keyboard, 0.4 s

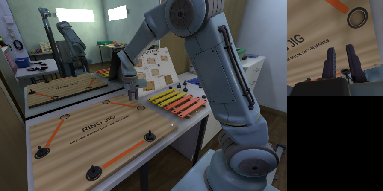R -69 300 577, -1 100 -1, 92 1 39, 19. Base. Camera 399, -1 44 90, 100 3 0

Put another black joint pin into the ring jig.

> d73 f1 w60 e1
